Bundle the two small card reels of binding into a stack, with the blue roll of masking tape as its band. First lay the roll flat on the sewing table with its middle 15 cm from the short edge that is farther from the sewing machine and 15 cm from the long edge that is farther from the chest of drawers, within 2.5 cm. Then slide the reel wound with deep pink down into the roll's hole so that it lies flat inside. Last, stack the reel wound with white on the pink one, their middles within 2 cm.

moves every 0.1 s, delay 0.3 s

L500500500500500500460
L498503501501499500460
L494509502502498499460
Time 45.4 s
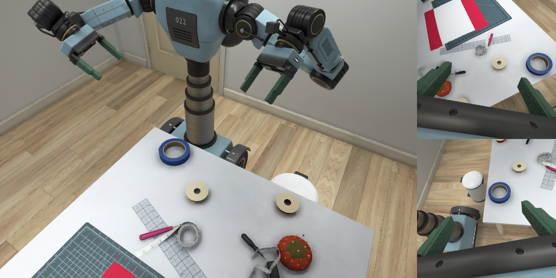C547 R424614432573566480472501404110e369617506 L529606387444565449462534586110e602625444

L486518504504496499460
L478528506507493498471
L473536507509492498500
L471540508510491498500
L470541509510491498500
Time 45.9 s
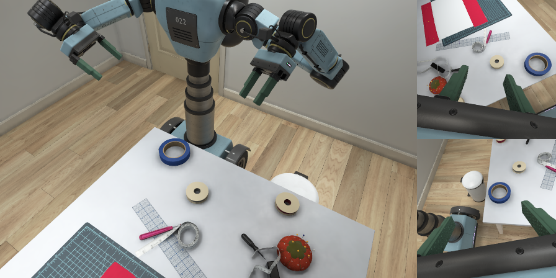C547 R425614432573566479472501404110e369617506 L525612388447568449458531585052e602625444

L469541509510491497500
L470540508509490497500e488418479
L471540508509490498500e472414475
L469541509510491498500e454430468
L469541508511490498500
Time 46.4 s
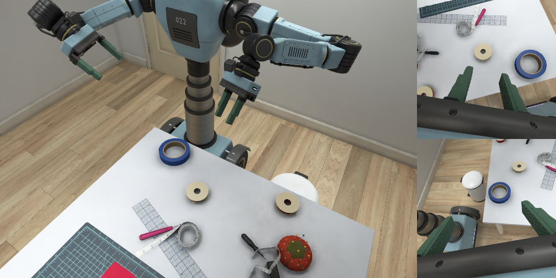C547 R425614432573566479472501404110e369617506 L509634392460580455445518581044e603606439

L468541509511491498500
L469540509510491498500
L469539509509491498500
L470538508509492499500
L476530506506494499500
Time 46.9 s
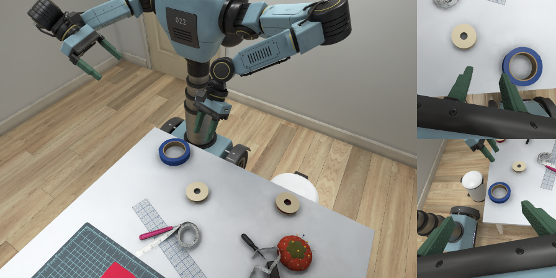C547 R424614432573566479472501404110e369617506 L493657398471589466431506572044e578574422

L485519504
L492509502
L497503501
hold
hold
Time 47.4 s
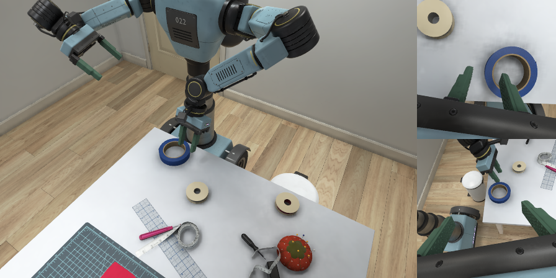C547 R424614432573566479472501404110e369617506 L480673402477593473424501565044e554576411

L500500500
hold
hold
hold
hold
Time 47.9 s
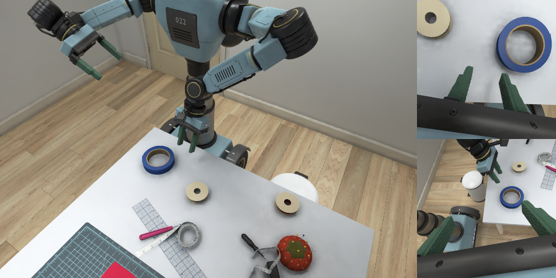C547 R424614432573566479472501404110e369617506 L480673402477593472424500565044e553577411

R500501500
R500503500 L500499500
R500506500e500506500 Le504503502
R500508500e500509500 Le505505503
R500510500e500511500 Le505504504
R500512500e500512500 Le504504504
